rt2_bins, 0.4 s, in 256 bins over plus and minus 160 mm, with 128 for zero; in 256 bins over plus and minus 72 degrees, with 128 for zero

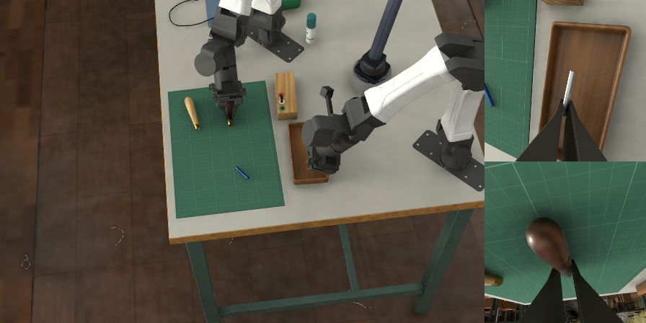R 330 -196 14, 38 43 -82, -77 63 -3, 14. L 281 27 47, 17 -45 -88, -61 65 -45, 6. Camera 1051 635 1536, -36 -40 -85, -68 73 -5

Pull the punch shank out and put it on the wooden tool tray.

0 128 128 128 128 128 128 225 130 128 106 128 127 129 252
